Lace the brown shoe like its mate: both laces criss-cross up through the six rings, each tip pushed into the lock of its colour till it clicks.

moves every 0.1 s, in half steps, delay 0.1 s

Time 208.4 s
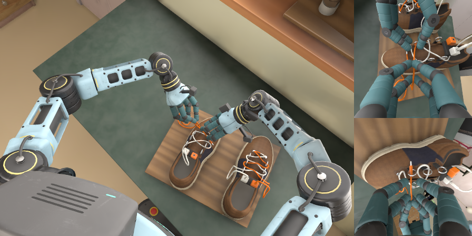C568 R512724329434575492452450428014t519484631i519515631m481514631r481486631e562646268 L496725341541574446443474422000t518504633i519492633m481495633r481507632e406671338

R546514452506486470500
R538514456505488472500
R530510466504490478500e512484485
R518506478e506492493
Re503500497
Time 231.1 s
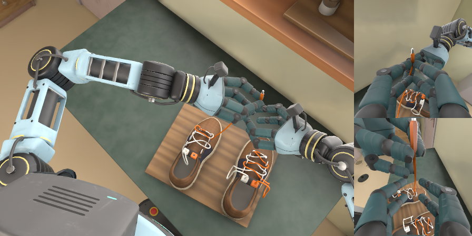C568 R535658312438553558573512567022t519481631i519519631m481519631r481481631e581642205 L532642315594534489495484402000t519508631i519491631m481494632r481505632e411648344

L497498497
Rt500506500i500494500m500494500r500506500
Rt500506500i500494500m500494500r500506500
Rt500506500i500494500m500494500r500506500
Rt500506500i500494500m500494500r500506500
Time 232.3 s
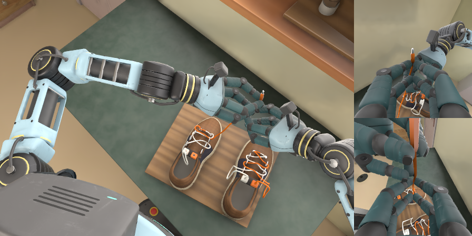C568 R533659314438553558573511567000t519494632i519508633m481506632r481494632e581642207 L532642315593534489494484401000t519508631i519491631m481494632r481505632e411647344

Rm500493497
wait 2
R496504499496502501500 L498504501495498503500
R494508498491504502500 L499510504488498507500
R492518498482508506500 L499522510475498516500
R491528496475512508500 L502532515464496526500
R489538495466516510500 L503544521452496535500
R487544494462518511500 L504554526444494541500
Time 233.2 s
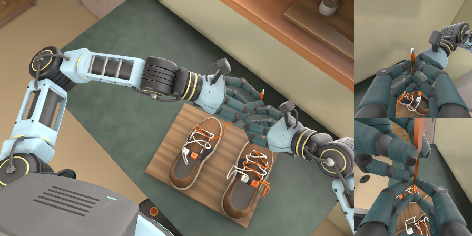C568 R533662313439556556575518564000t519494633i519508633m481506632r481494632e581642208 L532645317591539486497473404000t519508631i519491631m481494632r481505632e412648344

R485548494458520512500 L504562526439494544500
R485548496456522511500 L504566526438494546500
R485548496455522513500e502496532 L504570526438494546500
R486548496455522513500e502496533 L504572526436494547500
R485548496455522513500e501496535 L502576523436494547500e531512492
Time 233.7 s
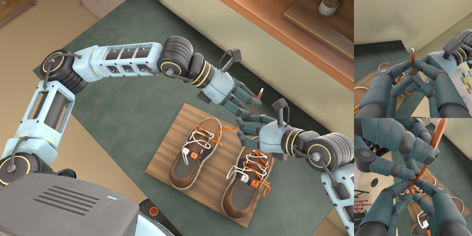C568 R530671313441565547580540545000t519494633i519508633m481506632r481494632e582642213 L533658322577556470515439422000t519508631i519491631m481494632r481505632e418651343

R486550496456522511500 L498580522436494547500e547530488
R486548496456520511500 L496584522438490548500
R486548498461514508500 L493586519440488548500
R488550499470504504500 L485586517443478551500
R490554499482490499500 L476586514446466556500
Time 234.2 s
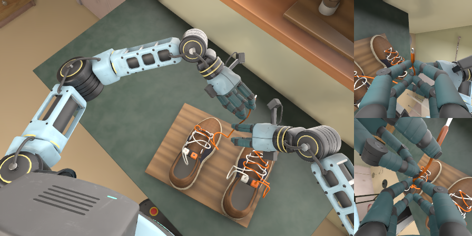C568 R528681312440572534580557518000t519494633i519508633m481506632r481494632e582642219 L533675326559561447542421456000t519508631i519491631m481494632r481505632e426656341

R494554500495474495500 L466584510451452561500
R496556501505458489500 L457580507455442569500
R497556503514448487500 L451576504458436572500
R499558504518444486500 L447572498460434574500
R499558504521442485500e492514547 L447568490461432577500
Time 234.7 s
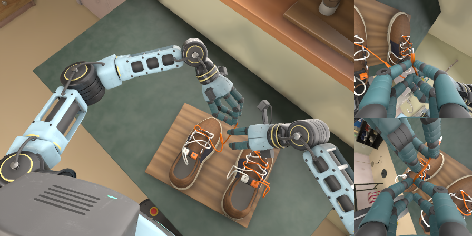C568 R527693312438576520578555530000t519494633i519508633m481506632r481494632e582645227 L527692328550565443580440502000t519508631i519491631m481494632r481505632e425659340

R498558506521442485500 L446562484461430579500
R498556506521442485500 L450556478461430579500
R498554508521442485500 L455550476461430579500
R498556508521442485500 L460546473461430577500
R496556507521442485500 L464544472462432575500
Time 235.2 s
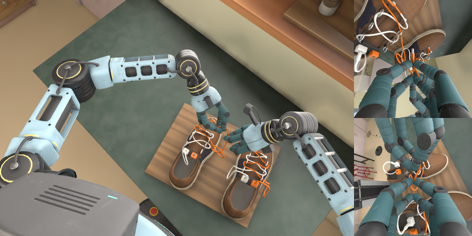C568 R528705313441580506563542566000t519494633i519508633m481506632r481494632e580649236 L517704326540574445585494553000t519508631i519491631m481494632r481505632e420658342

R496554507518448486500 L470540473466440567500
R494550507516456488500 L475540477470450558500
R492546506513468491500 L479538484479464542500
R490544506508480494500 L482538491487476527500
R491540504 L486536496
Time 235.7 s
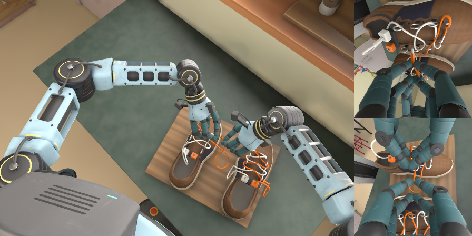C568 R527716315448585496539528588000t519494633i519508633m481506632r481494632e577653244 L511713321528576442550540577000t519508631i519491631m481494632r481505632e421658342

R489534503502496499500 L488532499496494507500
R491526502 L492526500
R494518500 L494518500
hold
hold
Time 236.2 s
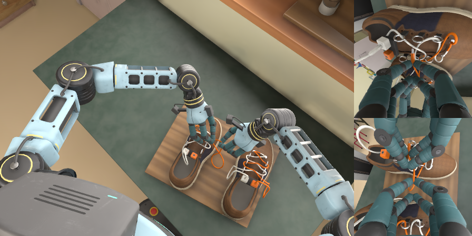C568 R526722316449586496536526590000t519494633i519508633m481506632r481494632e575656247 L509719321526576441543546578000t519508631i519491631m481494632r481505632e421660341

hold
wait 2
R498504499 L498504499
R500508500 L498510499
R500514500 L498516499
R500516500 L498520499
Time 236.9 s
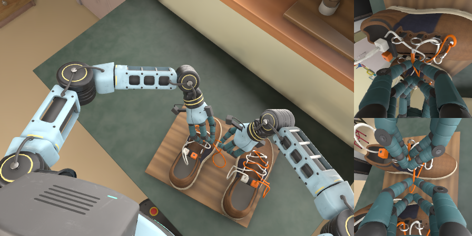C568 R526723316449586496536526590000t519494633i519508633m481506632r481494632e575656247 L509721321526576441543546578000t519508631i519491631m481494632r481505632e421661341

R498512499 L498516499
R498508499 L496510499
R494502500 L494504500
R489502501 L489502501
R483502502 L482502504
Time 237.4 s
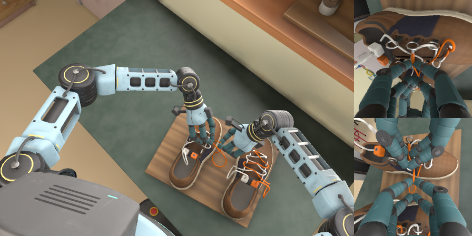C568 R526726316449586496536526590000t519494633i519508633m481506632r481494632e575657248 L509723322526576441543546578000t519508631i519491631m481494632r481505632e421662341

R478502505 L478502506
R474502505 L475502510
R472502505 L473502509
R476502504 L475500508
R481502503e492496514 L480500505
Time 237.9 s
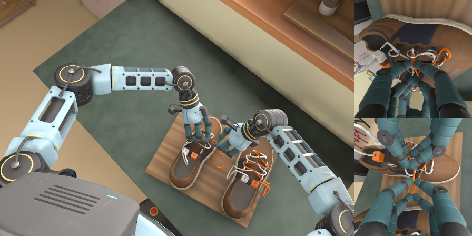C568 R522727317449586496536526590000t519494633i519508633m481506632r481494632e574658250 L505724323526576441543546578000t519508631i519491631m481494632r481505632e418662341

R485500502 L487500503
hold
hold
hold
hold
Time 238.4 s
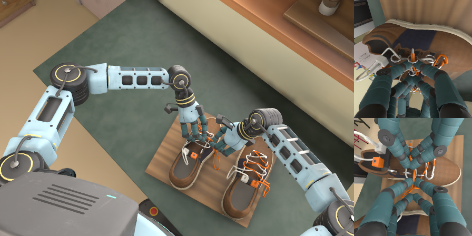C568 R519727318449586496536526590000t519494633i519508633m481506632r481494632e573657251 L503724324526576441543546578000t519508631i519491631m481494632r481505632e416662341

hold
hold
Lt500494497i500510496
Lt500498499i500505498m500504497r500496497
Lt500503500i500498500m500496499r500504499
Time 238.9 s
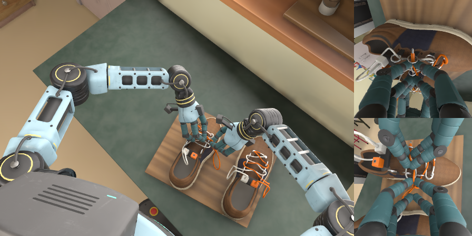C568 R519727318449586496536526590000t519494633i519508633m481506632r481494632e573657251 L503724324526576441543546578000t519508631i519491631m481494632r481505632e416662341

Lt500505500i500496500m500493499r500507499
Lt500505500i500495500m500494500
Lt500503500
Lt500501500i500498500
hold
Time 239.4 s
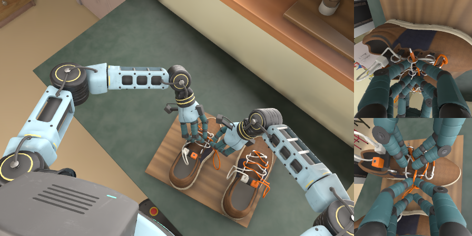C568 R519727318449586496536526590000t519494633i519508633m481506632r481494632e573657251 L503724324526576441543546578010t519513631i519487631m481488631r481512631e416662341

hold
hold
hold
L498496499
R496500499 L501490502
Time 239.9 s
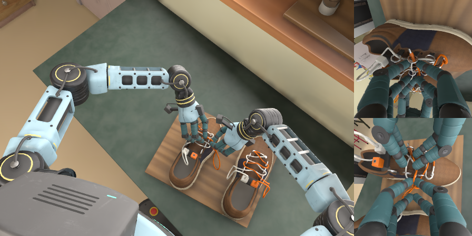C568 R519727318449586496536526590000t519494633i519508633m481506632r481494632e573657251 L503724324526576441543546578011t519513631i519487631m481487631r481512631e416662341

L502480507
R494500498 L504474509
L499472512502500501500
L486480513505502503500t500502500i500498500m500498500r500503500
L467492516513502507500
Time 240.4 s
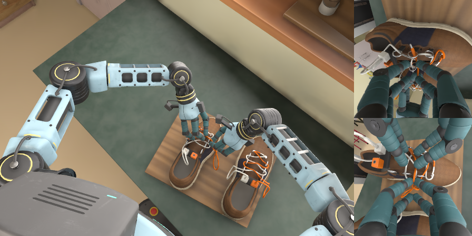C568 R519727318449586496536526590000t519494633i519508633m481506632r481494632e573657252 L503721326526576441543546578011t519513631i519486631m481487631r481513631e416660342

L450504516516504510500i500499500
L438512515519504513500
L439516513519504513500
L446514510516504510500
L459510506513502507500
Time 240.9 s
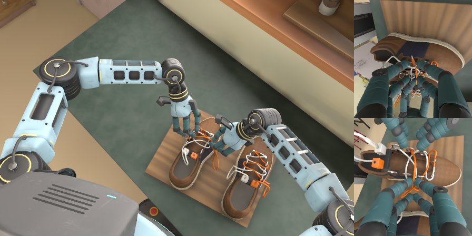C568 R518727318449586496536526590000t519494633i519508633m481506632r481494632e573657252 L494722329520584449541540582014t519515631i519485631m481485631r481515631e410657343

L476506504
hold
hold
hold
hold
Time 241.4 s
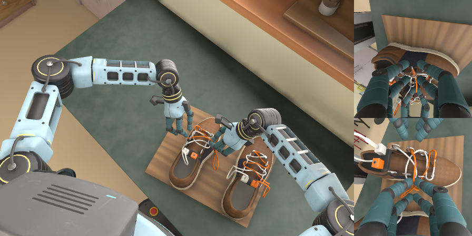C568 R518727318449586496536526590000t519494633i519508633m481506632r481494632e573657252 L489723331517587453541537583014t519515631i519485631m481485631r481515631e407655343

L499498498
Lt500498500i500502500m500502500r500498500e506494502
L498502493500496500500t500497499i500505498m500505498r500496499
L498508491501488498500t500498500i500502500m500501500r500498500
L496516484499476496500t500498499i500504499m500504499r500497499
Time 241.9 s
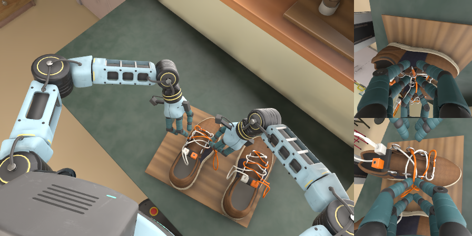C568 R518727318449586496536526590000t519494633i519508633m481506632r481494632e573657252 L489723331517587454540537584009t519513631i519488631m481488630r481513630e407655343

L495520480500468494500t500500501i500499501m500499501r500500501
L493524480500466494500
L495524478500468494500
L496524482499478496500i500499500
L495522486
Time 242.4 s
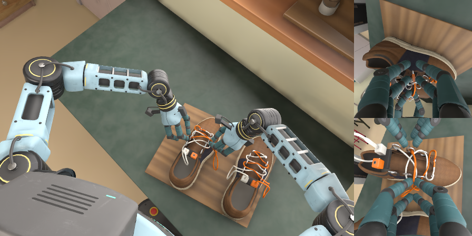C568 R518727318449586496536526590000t519494633i519508633m481506632r481494632e573657252 L489728327529586458524536590009t519513632i519487631m481488631r481513631e401656342

L496518491
L496514493500498500500
hold
hold
hold
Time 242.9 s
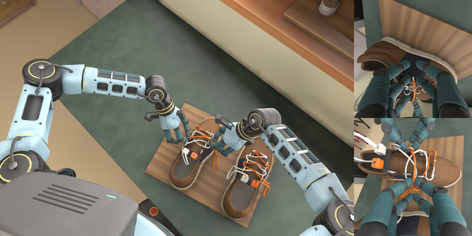C568 R518727318449586496536526590000t519494633i519508633m481506632r481494632e573657252 L488731326531586459521536591010t519513632i519487631m481487631r481513631e399658342

Lt500494500i500505500m500505500r500495500
Lr500494500
Lt500494500i500505500m500505500r500494500
Lt500495500i500505500m500505500r500494500
Lt500498499i500501500m500502499r500497499
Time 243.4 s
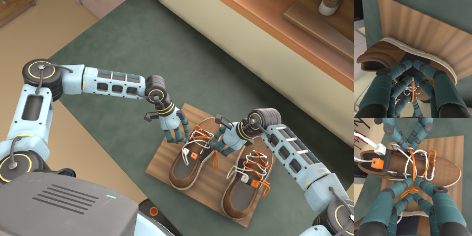C568 R518727318449586496536526590000t519494633i519508633m481506632r481494632e573657252 L488731326531586459521536591000t519507632i519492631m481491632r481509632e399658342

Lt500497498i500503498m500505497r500495497
Lm500505497
hold
hold
Li500503499
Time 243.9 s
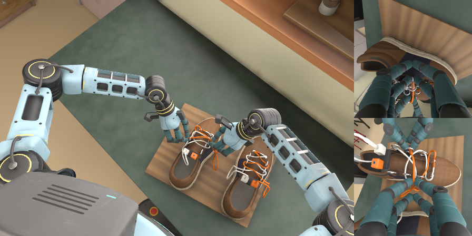C568 R518727318449586496536526590000t519494633i519508633m481506632r481494632e573657252 L488731326531586459521536591000t519505631i519492630m481492631r481508631e399658342

hold
L501500498
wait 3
Ri500492496m500494497r500506497
Rt500501498i500496498m500498498r500502498
Rt500496499i500502499m500504499r500496499
Rt500494499i500504499m500506499r500494499
Rt499495499i500505499
Ri500503499
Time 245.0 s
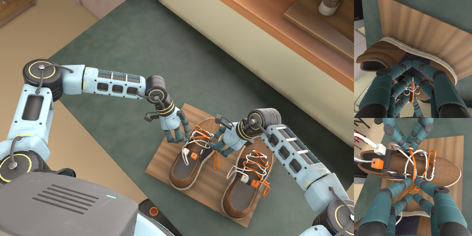C568 R518727318449586496536526590004t519490632i519510632m481509631r481491631e573657252 L488731326531586459521536591000t519505631i519492631m481492631r481508631e399658342

Rt500499500
hold
hold
hold
L498498499501502502500
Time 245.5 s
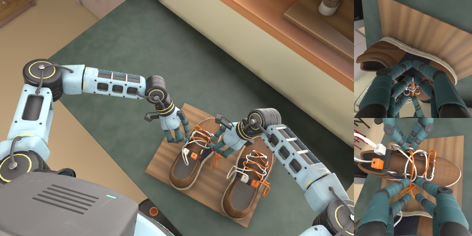C568 R518727318449586496536526590009t519487631i519513631m481512631r481488631e573657252 L488731326531586459521536591000t519505631i519492631m481492631r481508631e399658342

L496496501502506507500
L493494504507512514500
L488492507509520521500
L483488510513526528500
L478484513514530535500
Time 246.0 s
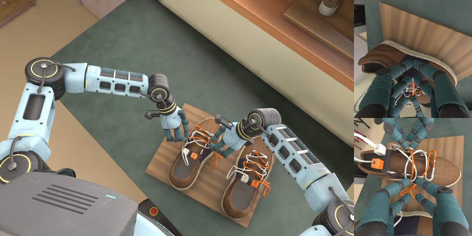C568 R518727318449586496536526590009t519487631i519513631m481512631r481488631e573657252 L487731327524588460523535591000t519505631i519492631m481492631r481508631e402656342

L477482517515530539500
L475480518515528539500
R500496500 L471480517515524537500
R502492501 L469482517513518530500
R504484501 L469482515511514528500
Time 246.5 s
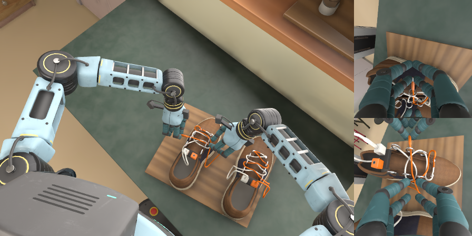C568 R519727318449586496536526590009t519487631i519513631m481512631r481488631e573657252 L482728330494594467533533588000t519505631i519492631m481492631r481508631e413651344

R508474502 L472480513511512530500
R509462504 L476474514512514534500
R513452506 L482470514515516539500
R514436510t500497500i500503500m500504500r500496500 L489464518519520532500
R514414516 L496456524521528514500
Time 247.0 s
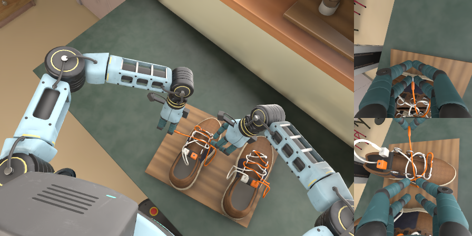C568 R520722319449586496536526590009t519487631i519513631m481512631r481488631e573655251 L476724334471593476534533588000t519505631i519492631m481492631r481508631e420647343

R510404517501502502500t500497500 L500446531520536493500
R502412515505506505500 L502440538519544474500
R494430509508510508500 L506436541520548464500
R489446503510514511500 L509434544520550456500e427454503
R487456501511514513500 L512434542519552453500
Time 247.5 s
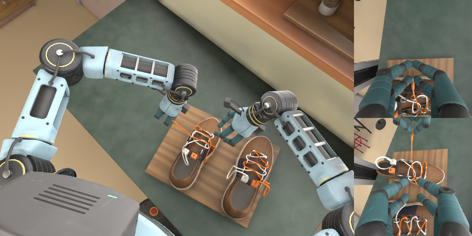C568 R522705322447585499538524589015t519484631i519516631m481516631r481484631e575650250 L477714341472596497556519581000t519505631i519492631m481492631r481508631e419639343

R488460499512514516500 L513436538519552453500
R488464499513516514500 L512442532519552453500
R486464498511516513500 L510450525519552453500
R484464498511516513500 L509456521519552453500
R484464500510514515500 L508460517519552453500
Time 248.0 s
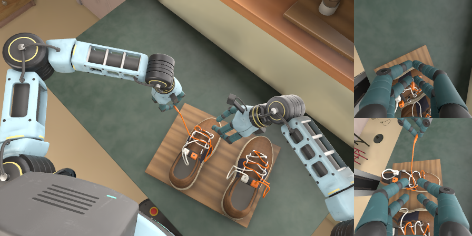C568 R520697323440579512545521587016t519484631i519516631m481516631r481484631e577649244 L480702349506599513582488556000t519505631i519492631m481492631r481508631e402634343

R485464500512514516500 L509460515519550453500
R485464500513514514500 L509460513519550453500
R486466498513516514500 L510458511519550453500
R486464498513516514500 L510458509519552453500
R486464498513516514500e507496475 L510458509519552453500
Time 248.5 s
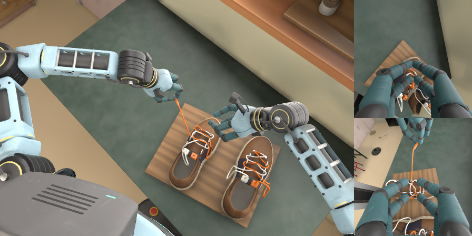C568 R517690324435572524552518583016t519484631i519516631m481516631r481484631e579649238 L483694352542589516587455522000t519505631i519492631m481492631r481508631e384637339

R485464500513516514500e506492479 L511458507519552453500
R484466500511516513500 L511454507519552451500
R484466500511514513500 L511454507519550451500
R479466501513514514500 L511450507523550452500
R475470502513514514500 L508448502530546456500
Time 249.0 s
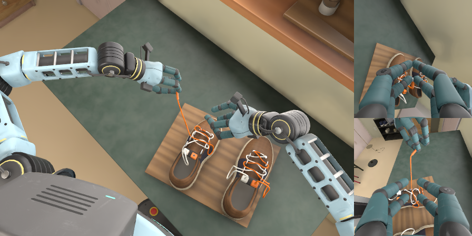C568 R514683324433564538559517579016t519484631i519516631m481516631r481484631e581648233 L486685353572569504569429486000t519505631i519492631m481492631r481508631e372641333

R470474504512516516500 L507446498539544461500
R465476505512516516500 L504444491547540465500
R464476505512514516500 L502444486552538468500
R463476507513514514500 L498444483556536469500
R463476507513516514500 L497444481556534469500
